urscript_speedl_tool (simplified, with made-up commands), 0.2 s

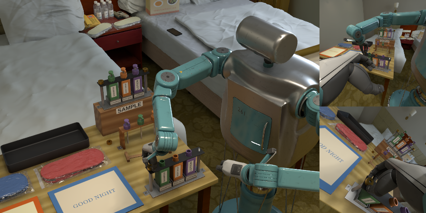R -47 1081 1170, 1 100 1, -45 0 89, 16, tips 12 31 123, 24 63 125, 6 61 124. L 250 971 1022, 23 77 60, 93 1 -37, 58, tips 15 -10 124, 24 -83 125, 7 -83 125. Base. Camera 1220, -1 56 83, 100 1 0

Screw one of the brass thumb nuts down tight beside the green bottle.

right: speedl(in_tool([0.003, -0.002, -0.002, 0.00, 0.00, 0.00]), a=5)
right: rq_move(207)
right: set_thumb([-0.007, -0.036, 0.008])
right: set_index([0.003, 0.024, 0.003])
right: set_middle([0.002, 0.016, 0.003])
left: speedl(in_tool([0.000, 0.000, 0.000, 0.00, 0.00, 0.00]), a=5)
left: rq_move(100)
left: set_thumb([0.000, 0.000, 0.000])
left: set_index([0.000, 0.000, 0.000])
left: set_middle([0.000, 0.000, 0.000])
set_base([0.000, 0.000, 0.00])
